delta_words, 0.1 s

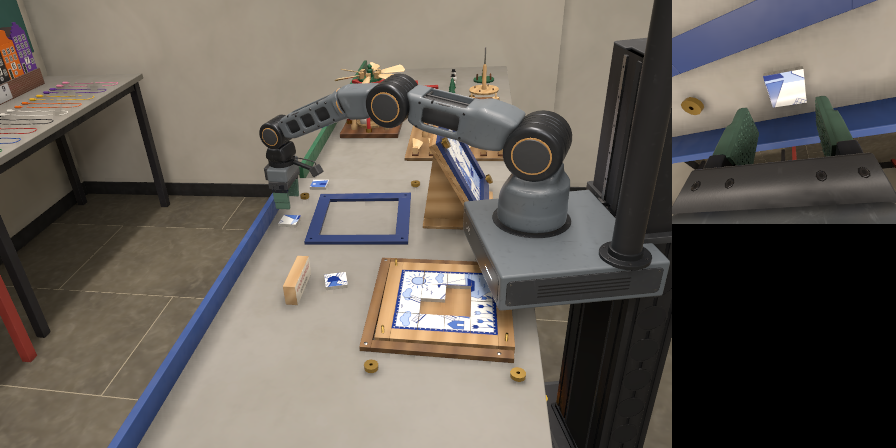R -192 701 1377, 0 100 1, -27 1 -96, 62. Base. Camera 775, -4 50 87, 100 9 0

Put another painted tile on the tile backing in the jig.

R left 1 down 1 tipaway 0 B500500500
